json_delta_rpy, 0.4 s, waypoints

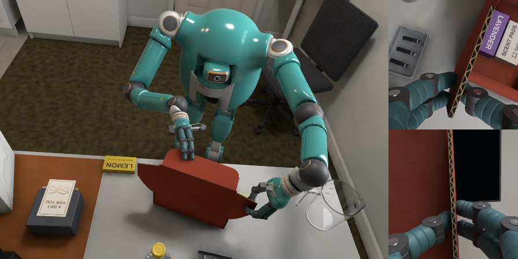R 610 39 247, 89 46 2, -2 -1 100, 0, tips 0 -6 145, 12 8 146, -12 8 146. L 670 267 187, 18 -46 -87, -93 -36 0, 0, tips 0 9 144, 12 -3 144, -12 -9 146. Base. Camera 1122 129 991, -64 -11 -76, -30 95 12

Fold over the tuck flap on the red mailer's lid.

{"right": {"position": {"x": 9.8, "y": 0.0, "z": -35.4}, "rotation": {"roll": 0.0, "pitch": -12.2, "yaw": -0.3}, "thumb": {"thumb_x": 0.0, "thumb_y": 19.6, "thumb_z": -11.1}, "index": {"index_x": 0.0, "index_y": -17.0, "index_z": -8.2}, "middle": {"middle_x": 0.0, "middle_y": -19.2, "middle_z": -9.0}}, "left": {"position": {"x": 0.1, "y": 0.8, "z": 0.1}, "rotation": {"roll": 0.0, "pitch": 0.1, "yaw": 0.2}, "thumb": {"thumb_x": 0.0, "thumb_y": -21.3, "thumb_z": -12.1}, "index": {"index_x": 0.0, "index_y": 10.0, "index_z": -5.0}, "middle": {"middle_x": 0.0, "middle_y": 18.5, "middle_z": -8.7}}, "base": {"forward": 0.1, "left": -0.1, "turn_left": 0.0}}
